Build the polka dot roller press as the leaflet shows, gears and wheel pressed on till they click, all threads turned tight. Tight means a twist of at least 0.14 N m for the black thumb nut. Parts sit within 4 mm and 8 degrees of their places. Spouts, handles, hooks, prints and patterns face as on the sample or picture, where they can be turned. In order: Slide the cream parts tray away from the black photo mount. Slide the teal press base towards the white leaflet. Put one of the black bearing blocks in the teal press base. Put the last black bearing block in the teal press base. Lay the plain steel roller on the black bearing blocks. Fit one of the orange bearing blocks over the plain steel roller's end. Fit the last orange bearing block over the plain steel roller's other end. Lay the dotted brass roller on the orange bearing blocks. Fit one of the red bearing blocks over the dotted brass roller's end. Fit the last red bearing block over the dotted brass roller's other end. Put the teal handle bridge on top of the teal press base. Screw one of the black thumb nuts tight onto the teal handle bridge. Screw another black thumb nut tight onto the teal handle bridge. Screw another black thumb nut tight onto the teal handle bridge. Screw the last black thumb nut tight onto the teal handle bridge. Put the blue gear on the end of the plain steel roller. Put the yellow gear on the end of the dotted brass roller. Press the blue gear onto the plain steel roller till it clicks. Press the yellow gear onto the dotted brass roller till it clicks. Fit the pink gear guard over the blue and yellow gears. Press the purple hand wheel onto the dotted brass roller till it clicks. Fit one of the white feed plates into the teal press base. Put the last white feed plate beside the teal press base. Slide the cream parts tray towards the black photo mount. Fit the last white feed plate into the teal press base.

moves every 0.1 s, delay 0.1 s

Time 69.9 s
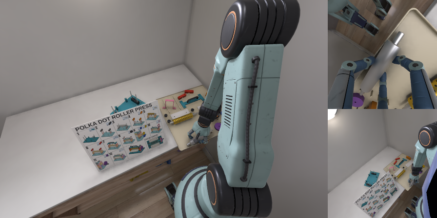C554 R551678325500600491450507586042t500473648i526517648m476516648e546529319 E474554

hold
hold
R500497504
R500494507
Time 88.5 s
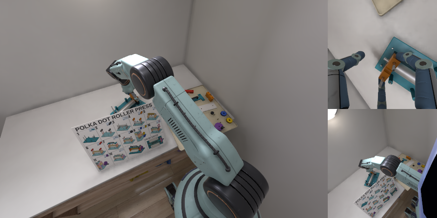C554 R452663397517595524443530424080t500447646i539521646m459521647e493564324 E474554

R500505500
R500502500500500501500
hold
hold
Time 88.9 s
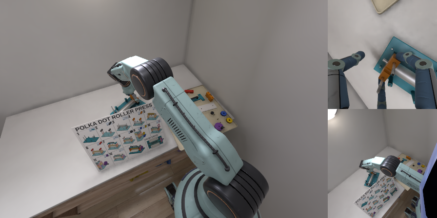C554 R452664397516596524442529424080t500447646i539521646m459521647e493565324 E474554

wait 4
R500500501i497500500m503500500
R500500502i499500500m500500501
R500500502t500498500i502501500m498501500
R500499502t500495500i504502500m496502500
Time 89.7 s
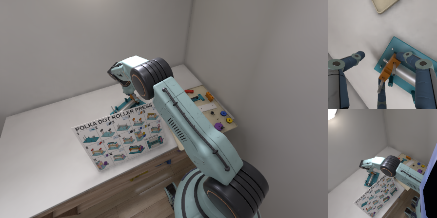C554 R452664397516596524442529424082t500446646i540521646m458522647e493565324 E474554

R500497501t500497500
R501493500t500501500
R503487500500503501500t500502500i505504500m496503500
R506481501501508502500m497503499
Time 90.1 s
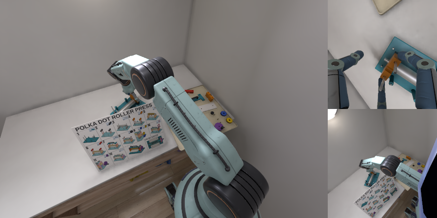C554 R452661398516596524441529425088t500445646i544524646m454524647e494563324 E474554

R515477501501517504500m498503499
R526475501501526507500i501502500
R539478502502535508500
R549483502502541508500m500501500
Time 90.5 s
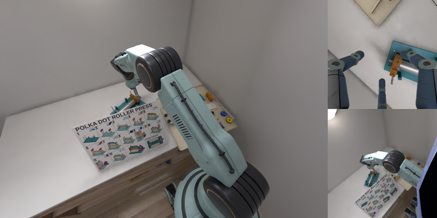C554 R463651398515597521415524453093t500445646i547527646m452527646e501553323 E474554

R555488502501544508500
R558491503501545508500
R561494503501545506500
R561496503501544505500
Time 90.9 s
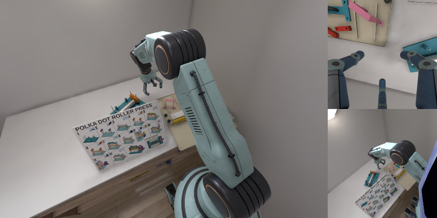C554 R492647399515598511404511526093t500445646i547527646m453527646e514544324 E474554

R561499503501544505500
R561500502501543504500
R561501503501543504500
R560502503502544503500
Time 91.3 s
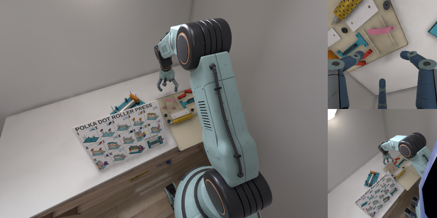C554 R516647400512599504434505575093t500445646i547527646m453527646e527540326 E474554

R560504503502545503500
R560505502503544503500
R561506502503545503500
R560507502503545502500
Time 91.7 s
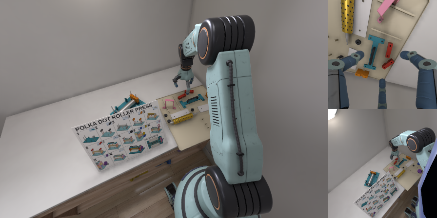C554 R542649401508600501497499600093t500445646i547527646m453527646e541539328 E474554

R558510503502545502500
R556512503502546503500
R553515502503545503500
R549519501503544502500
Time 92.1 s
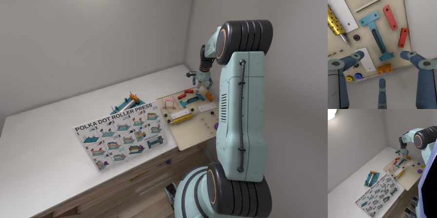C554 R567654403504600500561498579093t500445646i547527646m453527646e554543331 E474554

R539520501501539502500
R528519501501531502500
R516515501501520501500
R507509501500511500500
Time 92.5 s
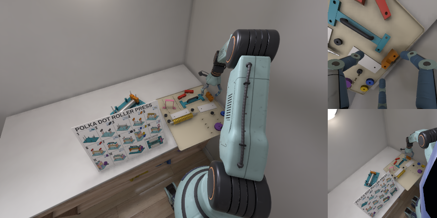C554 R580662403500600500591500542093t500445646i547527646m453527646e562549334 E474554

R503505500500505500500
hold
hold
hold
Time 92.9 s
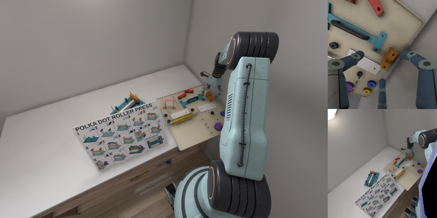C554 R581663403500600500593500538093t500445646i547527646m453527646e562550335 E474554

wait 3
R499504500t500503500i496498500m504498500
R498509499500499500500t500507500i491495500m509495500
R498516499t500503500i497498500m504498500
R499520500t500499500i503501500m498501500
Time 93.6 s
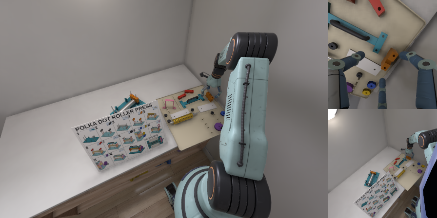C554 R580666403500600500592500539082t500450646i542524646m458524646e562552336 E474554

R499518500
R500513500i503502500
R500507500
R500504500
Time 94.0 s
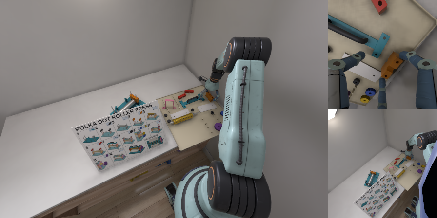C554 R580673403500600500592500539089t500448646i545526646m455526646e563555338 E474554

hold
hold
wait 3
Ri493496500m506496500
hold
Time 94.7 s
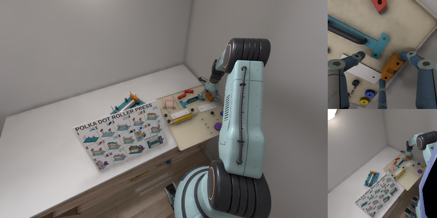C554 R580674403500600500592500539084t500447646i542525647m457524646e563556338 E474554

Ri494496500m506497500
Ri494497500m506497500
Ri494497500m506498500
Ri493497499m506498500
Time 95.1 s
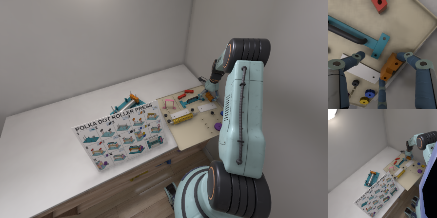C554 R580674403500600500592500539080t500447646i540522647m460522647e563556338 E474554

Ri492498499
Ri491499499
Ri490501499
hold
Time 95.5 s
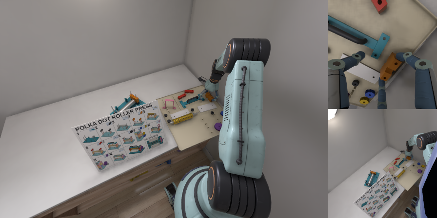C554 R580674403500600500592500539080t500447646i539522647m459522647e563556338 E474554

hold
R499497500
R497492499500499500500
R489484497500498500500
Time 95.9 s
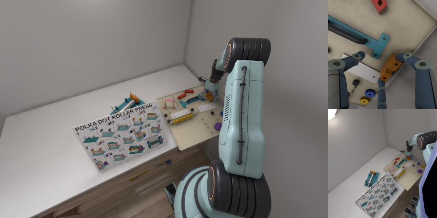C554 R580672403500600500592500539080t500447646i538523647m458522647e562554337 E474554

R479477494500497500500
R466473490500495500500
R456472487500495500500
R448474486499495500500
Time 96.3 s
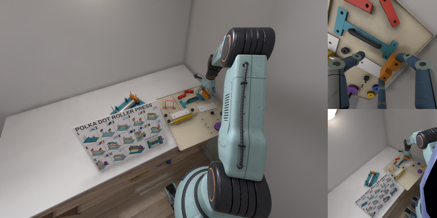C554 R563660398501600501589499546080t500447646i538523647m458522647e554544332 E474554

R444478484499494500500
R442481483500494500500
R441483483500495501500
R440484484499495501500
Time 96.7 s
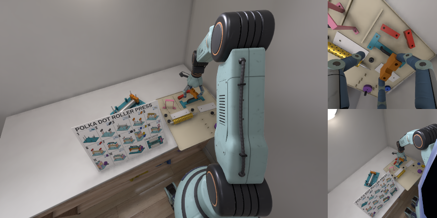C554 R540652391501600501585499552080t500447646i538523647m458522647e541534324 E474554

R441486484499495501500
R441487483499495500500
R441487483500495500500
R439488483500495501500
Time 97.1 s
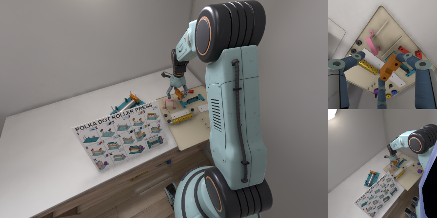C554 R514646384501600500581499559080t500447646i538523647m458522647e530530317 E474554

R440489483499496501500
R440490483499496501500
R440490484500495501500
R439491483500495500500
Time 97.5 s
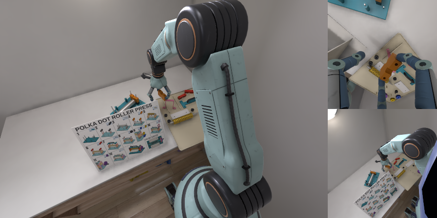C554 R487641376500600500577500564080t500447646i538523647m458522647e520529312 E474554

R439492483500495500500
R439493483500495501500
R439494483500495501500
R438496483500494501500
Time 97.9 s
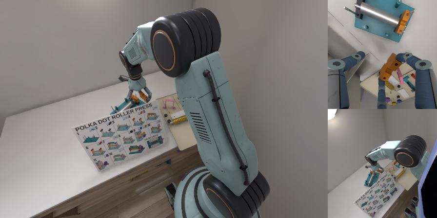C554 R460638368501600500571499570080t500447646i538523647m458522647e508533310 E474554

R438498483500494501500
R440502484499494501500
R443505484499494501500
R452509486500494501500
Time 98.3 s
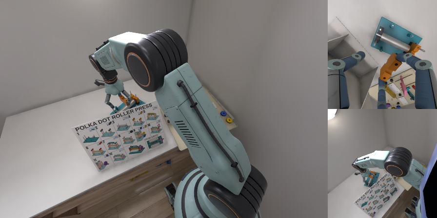C554 R434639361500600499565500576080t500447646i538523647m458522647e494543309 E474554

R462512489501495501500
R476512493500497500500
R488509497500498500500
R495505499500499501500
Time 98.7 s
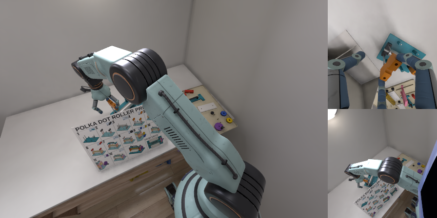C554 R422643357501600500560500580080t500447646i538523647m458522647e487551308 E474554

hold
hold
hold
hold
hold
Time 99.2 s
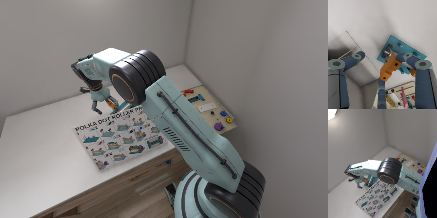C554 R421644357500600500560500580080t500447646i538523647m458522647e487551308 E474554

hold
R501500500500499500500
R501501501499498500500
R501503501499498500500
R501504500499498500500
R501504500
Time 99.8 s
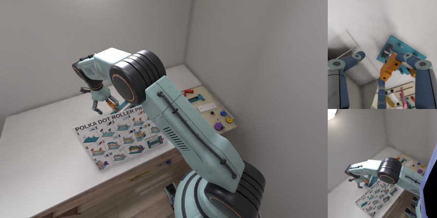C554 R422644357500600499558501581080t500447646i538523647m458522647e487551309 E474554

R500504500
R500506500
R500508500
R500515500
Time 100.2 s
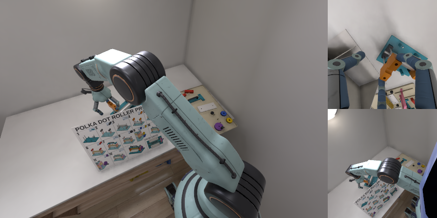C554 R422647357500600498558502582080t500447646i538523647m458522647e486552309 E474554

R500523500
R500529500
R500531500
R500526500
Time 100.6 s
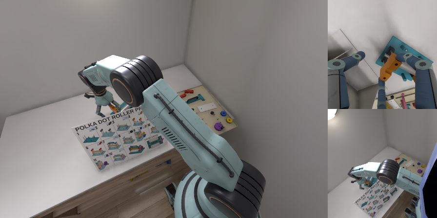C554 R422659357500600498558502582080t500447646i538523647m458522647e484558311 E474554

R500519500
R500512500
R500506500
hold
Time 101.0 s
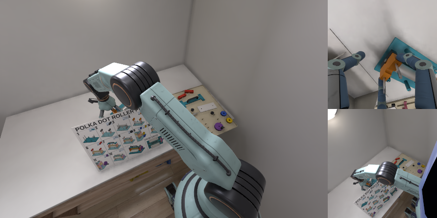C554 R422665357500600498558502582080t500447646i538523647m458522647e483561312 E474554

hold
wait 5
R500501499i498498500m504500500
R501501497i500500501m500500501
R501500497t500498500i502501500m498501500
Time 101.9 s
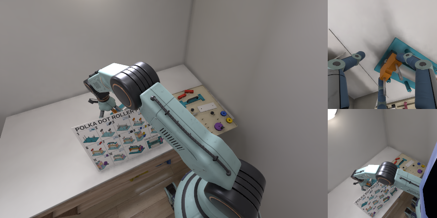C554 R422665357500600499558501582081t500447646i540523647m458522647e483560312 E474554

R501500497t500501500
R500498499
R501493501500499500500
R503485507500498500500i498500500
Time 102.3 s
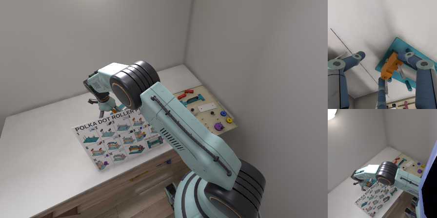C554 R422663357500600498557501582083t500448646i542524647m456523647e483559311 E474554

R506476515500497500500i497500500
R512469525500494500500i499500500m499501500
R521466532500492500500i504502500m499502500
R532467535500489500500
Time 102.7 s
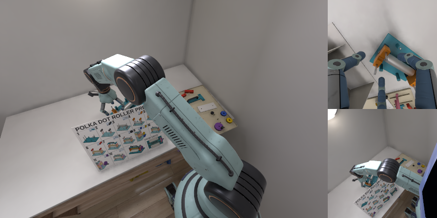C554 R430649368500600499548501588084t500448646i542525647m456524647e488555314 E474554

R541470534500487500500i504501500m500502500
R550477529500486500500
R556483523500486500500
R560489517500486500500
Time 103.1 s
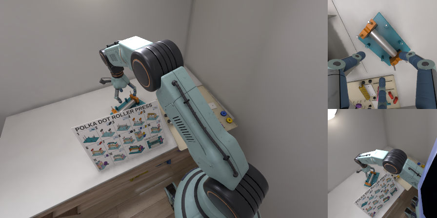C554 R449641379499600499531501595086t500448646i544526647m456525647e501546318 E474554

R562493513500485500500
R563498509500485499500
R564502505500486499500
R565505501500486500500
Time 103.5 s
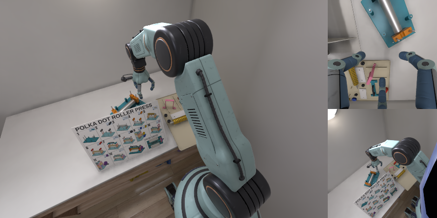C554 R477639384500600499509501600086t500448647i544526647m456525647e515536317 E474554

R564508497501485500500
R563512493501485499500
R561516489500485499500
R558520484500486499500
